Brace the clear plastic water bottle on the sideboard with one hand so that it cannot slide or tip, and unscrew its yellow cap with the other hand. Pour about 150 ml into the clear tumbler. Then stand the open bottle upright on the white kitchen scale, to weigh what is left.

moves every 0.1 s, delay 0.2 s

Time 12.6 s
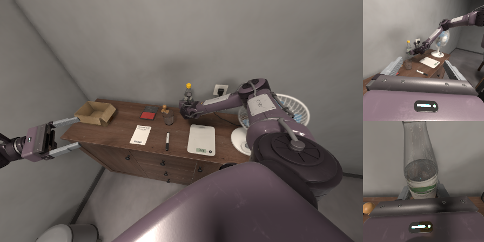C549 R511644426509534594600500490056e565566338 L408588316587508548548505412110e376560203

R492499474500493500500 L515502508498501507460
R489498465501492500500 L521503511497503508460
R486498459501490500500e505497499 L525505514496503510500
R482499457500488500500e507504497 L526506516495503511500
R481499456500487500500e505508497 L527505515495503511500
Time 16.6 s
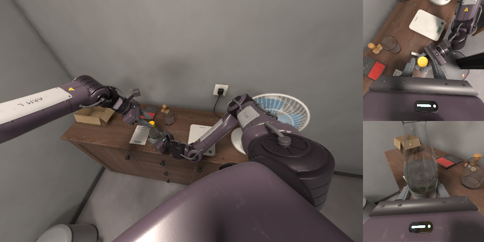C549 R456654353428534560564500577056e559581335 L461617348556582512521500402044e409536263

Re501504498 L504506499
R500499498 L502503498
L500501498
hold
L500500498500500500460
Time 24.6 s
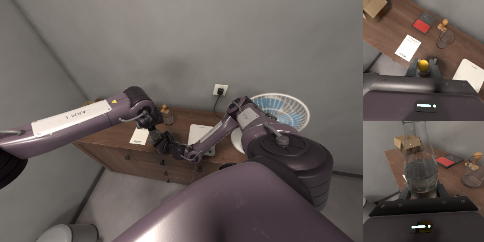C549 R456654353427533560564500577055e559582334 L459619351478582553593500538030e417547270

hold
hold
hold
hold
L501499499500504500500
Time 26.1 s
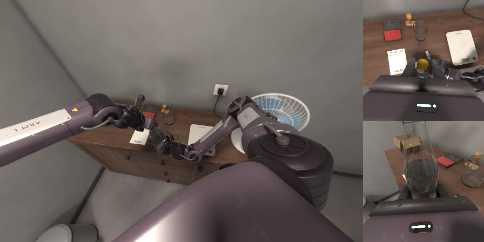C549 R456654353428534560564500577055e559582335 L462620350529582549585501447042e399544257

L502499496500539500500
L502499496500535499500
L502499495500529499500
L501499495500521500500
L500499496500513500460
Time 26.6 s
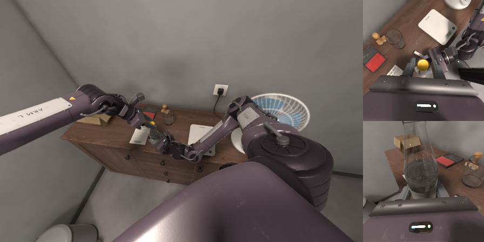C549 R456654353428534560564500577055e559582334 L463620349554582519533500406042e406540262

L500499497500506500460
L500499498500502500460
hold
L500499498500500500460
hold
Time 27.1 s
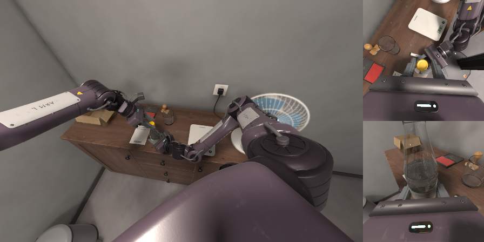C549 R456654353428534560564500577055e559582334 L463620349556582512521500402031e410539265

L500500498500499500500
L500500498500496500500
L500500498500492500500
L499500499500485500500
L499499500500478500500
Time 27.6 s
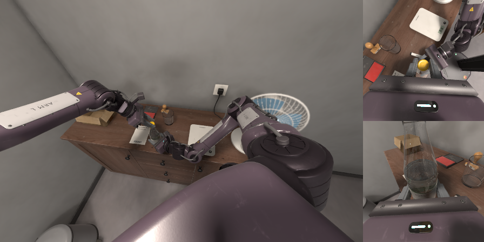C549 R456654353428533560564500577055e559582334 L463620349555582516527500404030e408540264

L498499500500472500500
L498499500500468500500
L497499500500467500500
L497499500500467500500
L497499500500466500500
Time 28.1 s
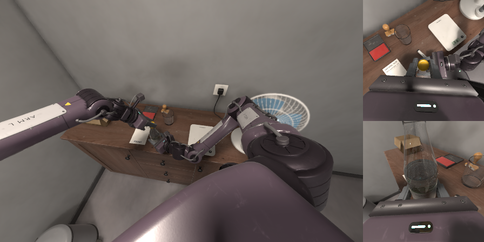C549 R456654353427533560564499577055e559582334 L463620350539582542572501431030e399544257

L497499500500467500500
L497499499500467500500
L496500499500467500500
L496500499500467500500
L497500498499467500500e530501522
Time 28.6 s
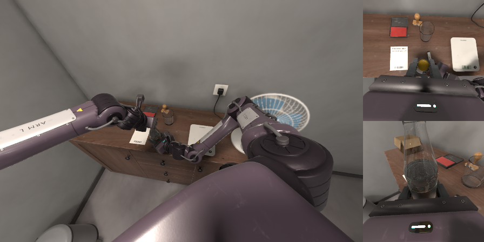C549 R456654353428533560564499577055e559582335 L461620351507582557599500488030e403546261

L498500497500470500500
L498499497500475500500
L498499497500482500500
L498499497500488500500
hold
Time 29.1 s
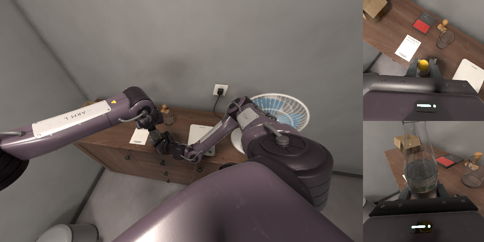C549 R456655353428533560564500577055e559582334 L459620351478582553592500538030e417547270

hold
hold
L500498498e502496502
L500496498e503492502
L501492498e504489502
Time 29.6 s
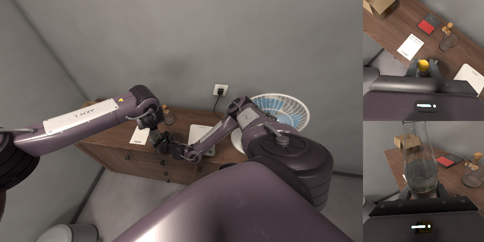C549 R456655353428534560564499577055e559582334 L459620350475582552590500543030e419547271

L501488498500500500500e503487500
L500480498e504478499
R500498498 L500474499e506469497
R500494498 L500471499e507469496
R500488498 L500471498e506472495
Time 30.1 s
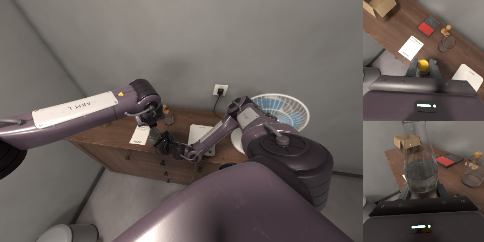C549 R456655353428534560564500577055e559582334 L459611350475582552591500543030e421536270

R499479499 L500473498e506476495
R499474498 L500477498e504484496
R500477498 L500484498e502491497
R500484498 L499490498
L499495499
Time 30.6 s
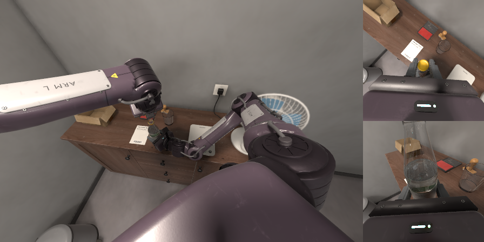C549 R456644353428534560564500577055e563577336 L459598350475582552590500543030e423524267

R499497498
L500499498
hold
R500498498
hold
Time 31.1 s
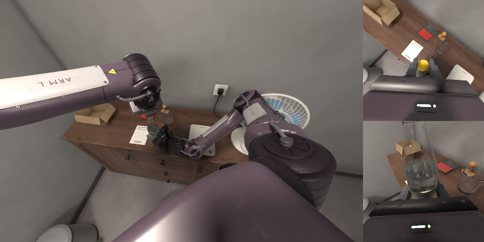C549 R456643353428534560564500577055e564576335 L459597350475582552590500543030e423523267

hold
hold
R499498498
hold
R500498498
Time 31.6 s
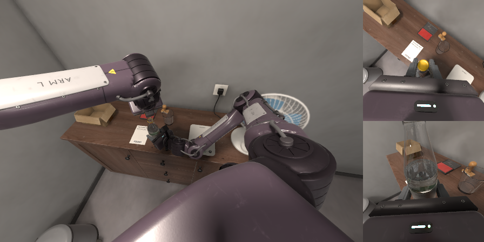C549 R456643353428534560564500577055e564576335 L459597350475582552590500543030e423523267

hold
R502498500 L500500499500501500500
R506498503501502499500 L499501501500502500500
R512498508501503498500 L497502504500504500500
R519498513501504498500 L495504507500506500500
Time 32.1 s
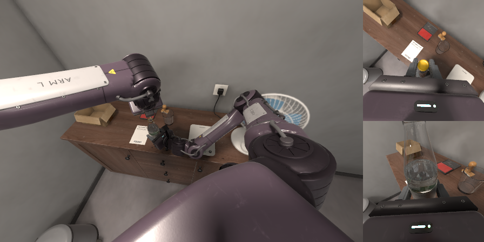C549 R457643354429534561565499576055e564576335 L459598351476582552591500541030e422524267

R527498519502506497500 L493507510500508500500
R535498525502508496500 L492509513501511500500
R539497529502509495500e519488495 L491512515501513499500
R539497531503510494500e517486496 L491518515500514499500
R538498532503511494500 L493526513500514500500
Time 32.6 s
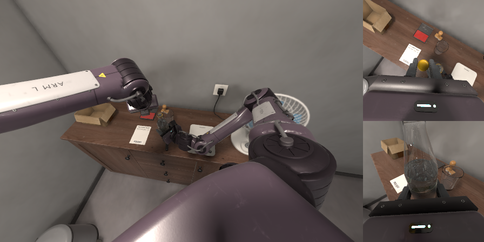C549 R473643366439537570574492567055e574571333 L455603358486582556597500524030e417527266

R537498534503511494500 L496535509500514500500
R534498536503511493500 L497541504501513500500
R531499538503512493500 L499545500501511500500
R527499538504513493500 L500547499500510500500
R524499539504513492500 L501547499500511500500
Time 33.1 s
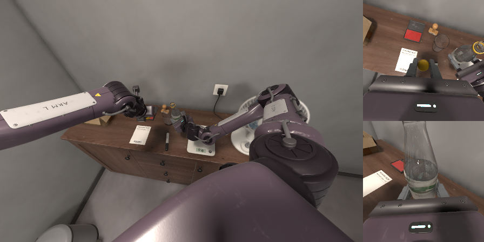C549 R493643386461539583584479549055e581566330 L453623363500582557600501499030e412538266

R520501535504511489500e488500507 L501547498500511499500
R517502527504509485500 L501547498500510499500
R513503516504506483500 L501547498501510500500
R510504508504503482500 L501547498501510500500
R508504504503502481500 L501543498500510500500
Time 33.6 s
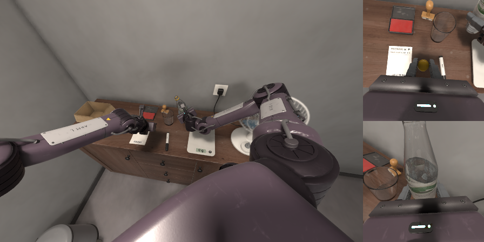C549 R504645404487538592584455531055e576567333 L454651363512582556598500479030e413554268

R507504502503501481500 L501539498500508500500e512536500
R506504500503500482500 L500531498501505500500e509534498
R505504499503500482500 L499519498e507524498
R504504498503500482500 L499509498
R504504498502500483500 L500504498
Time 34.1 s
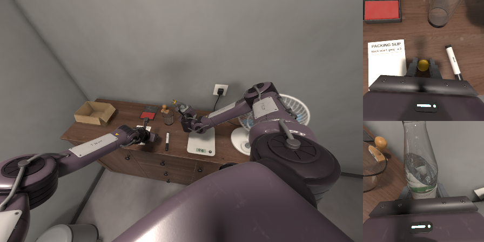C549 R508649406502535594563427526055e569568336 L454670364519582554594500467030e417570267

R504504498502500485500 L500502498500500500516
R504504499502500486500
R503504499502500488500
R502502499501500491500
R502500498501500493500
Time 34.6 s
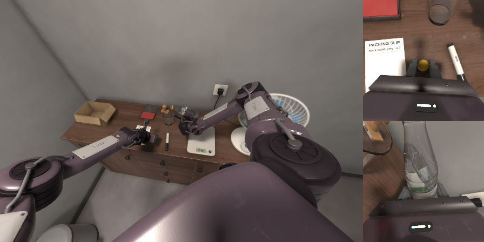C549 R510652407511529595540411523055e562569338 L454671364519582554594500467030e418571267

R501499498501500495500
R500499498
hold
L501498498
L500495498
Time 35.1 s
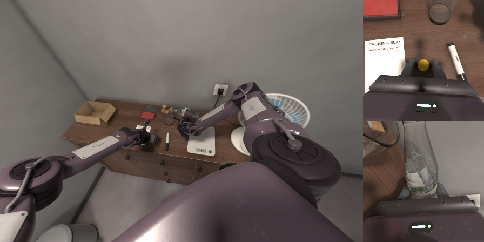C549 R510653406513527595533408522055e560570338 L454672364519582554594500467046e418571267

L499489497
L498482495
R500497498 L498475492
L498470489
L499466486
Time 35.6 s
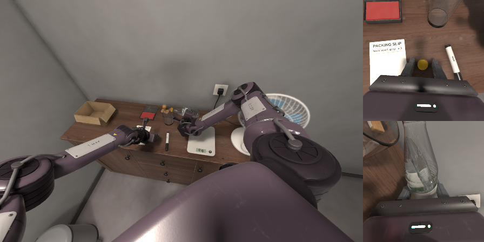C549 R510653406513527595533408522055e560570338 L454665362518582554594501467046e413566266

L500464482
L500464479
L500466477
L501470479
L501475482
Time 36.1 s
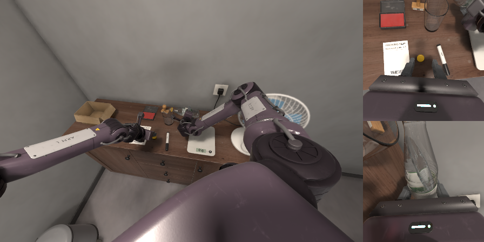C549 R510653406513527595533408522055e560570338 L453646352518582554594501467046e402552260

L501481486
L500488490
L500493494
L500497497
hold
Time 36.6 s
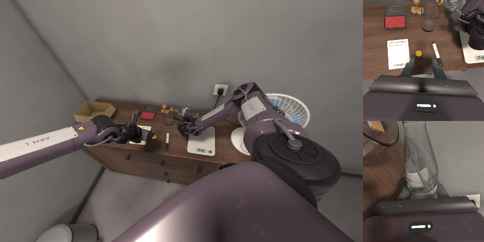C549 R510653407513527595533408522055e560570338 L454637346518582554595500467046e397547256

hold
hold
hold
hold
hold
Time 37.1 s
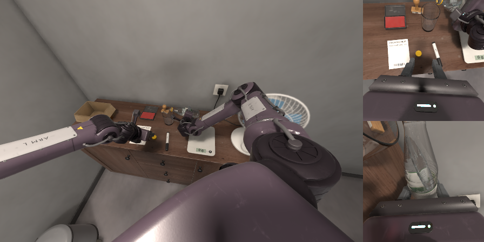C549 R510653407513528595533408522055e560570338 L454637346518582554594500467046e397547256

hold
hold
hold
hold
hold
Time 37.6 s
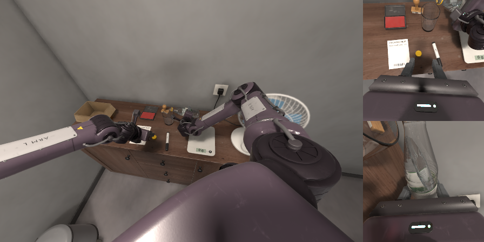C549 R510653407513527595533408522055e560570338 L454637346519582554594500467046e398547256

hold
hold
hold
hold
hold
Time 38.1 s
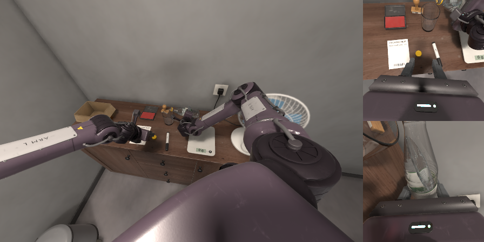C549 R510653407513527595533408522055e560570338 L454637346519582554594500467046e398547256

hold
hold
hold
hold
hold
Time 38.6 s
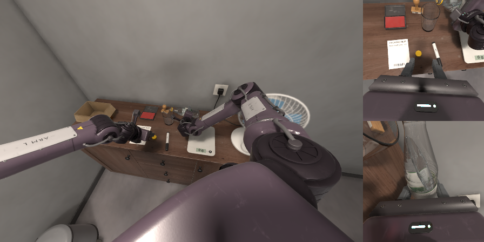C549 R510653407513528595533408522055e560570338 L454637346519582554594500467046e398547256

R501497498501501497500
R503495498501501494500
R503493498501500491500
R502491499502500490500
R502490499502500490500
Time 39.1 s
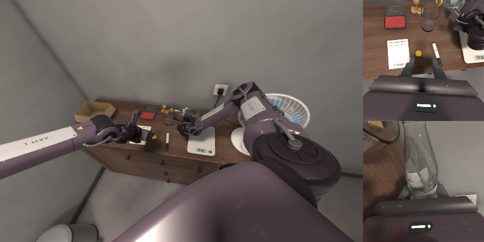C549 R512652406516525595525406521055e560569339 L454637346519582554594500467046e398547256

R502489498501500490500
R501490498501500492500
R500492498501500495500
R500495498501500497500
R500496498
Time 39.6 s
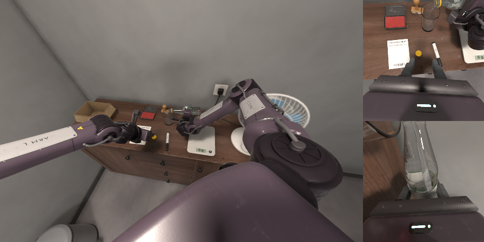C549 R512648407519520596510402519055e558567340 L454637346519582554594500467046e398547256

R500496499500500499500
R500496499500500499500
R500497498501500499500
R500497498501500499500
R500496498500500498500
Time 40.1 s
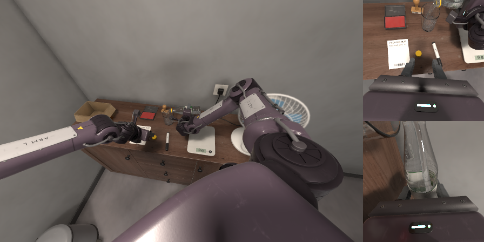C549 R512647407520519596508402518055e558567340 L454637346519582554594500467046e397547256

hold
R500497498501500499500
R501497498501500499500
R500497499
R500497499500500499500
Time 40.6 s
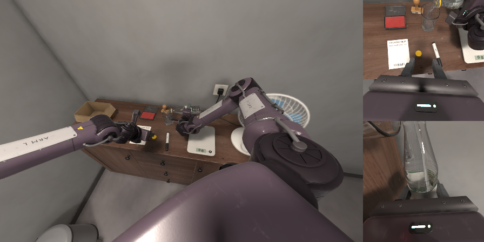C549 R512646406520518596505402518055e557566340 L454637346519582554594500467046e398547256

R500497498
R500496498500500499500
hold
R500497498501500499500
R500497498501500498500
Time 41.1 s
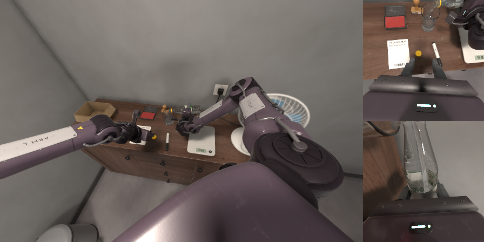C549 R512646407521518596504402518055e558566340 L454637346519582554594500467046e398547256

hold
R500496499500500499500
R500496498500500499500
R500496498500500499500
R500497498501500499500
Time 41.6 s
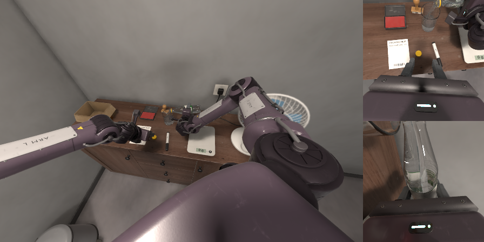C549 R512645407521518596501402518055e557566340 L454637346519582554594500467046e398547256

R499497498501500499500
R499497499
R500496499500500499500
R501497498500500498500
R500497498
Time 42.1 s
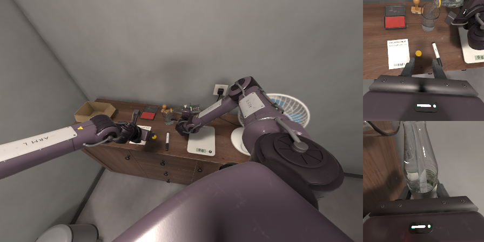C549 R512644407521517596499401517055e557566340 L454637346519582554594500467046e398547256

hold
R499499498500500502500
R500503498500500504500
R500508498499500509500
R499511498499500513500
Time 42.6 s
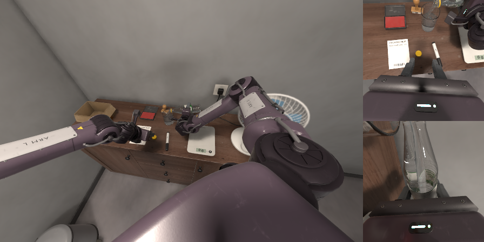C549 R512645407521517596501402517055e557566340 L454637346519582554594500467046e398547256

R498514498498500517500
R496514498497500521500
R495505498497500524500
R493494497497500526500
R492488497497499526500
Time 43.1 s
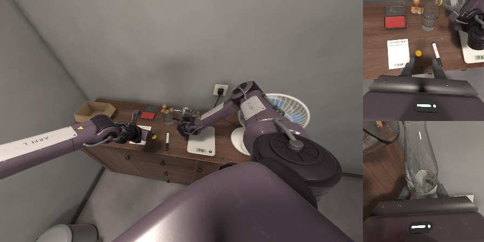C549 R511652406513528595536409522055e561569338 L454637346519582554594500467046e398547256

R493487496497499527500
R496487493497499527500
R499488487496499527500
R506490477496498527500
R514492468496497525500
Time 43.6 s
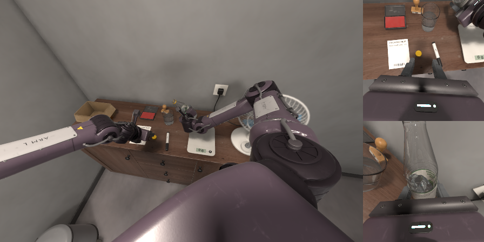C549 R508645402492538592579446529055e574566334 L454637346519582554594500467046e398547256

R522496460496496521500e533500479
R526498456497496518500e533499476
R528498455497496517500e527498478
R526498456497496516500
R524499460498496514500
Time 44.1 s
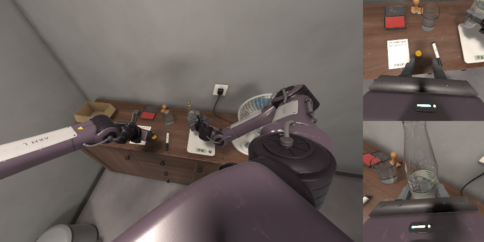C549 R519644383472538588590479537055e592563323 L454637346519582554594500467046e397547256

R520499466498496512500
R514499476499498509500
R508499485500499505500
R503499492500499502500
R501499497
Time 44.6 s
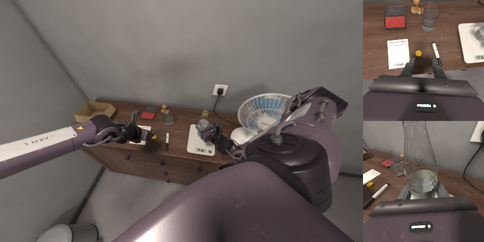C549 R529644367460534585590499543055e598560317 L453637347519582554594500467046e397547256

hold
R500499498500500500500
hold
hold
hold
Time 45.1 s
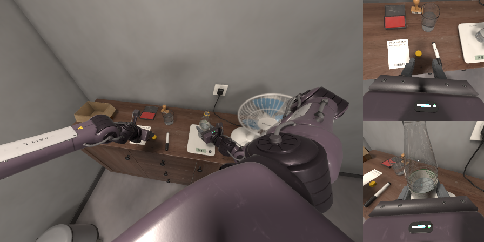C549 R529644366460534585590499543055e598560317 L454637347519582554594500467046e397547256

hold
hold
R499500499
R499502499
R500505499
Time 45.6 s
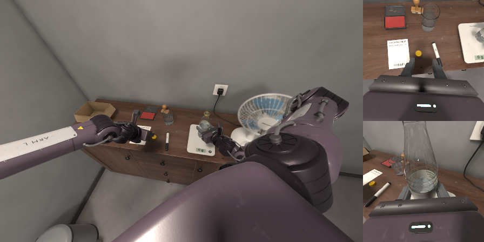C549 R529645367460534585590499543055e598560317 L454637347519582554594500467046e397547256

R500507499
R500508499500500501500e498507501
R500508498e499507500
R501506498
R500502499
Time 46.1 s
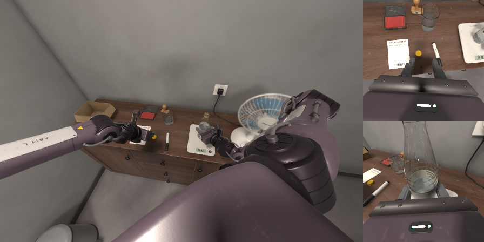C549 R529649367459534585590500543055e596564318 L454637347519582554594500467046e397547256

hold
hold
R500500498499500500530
hold
hold
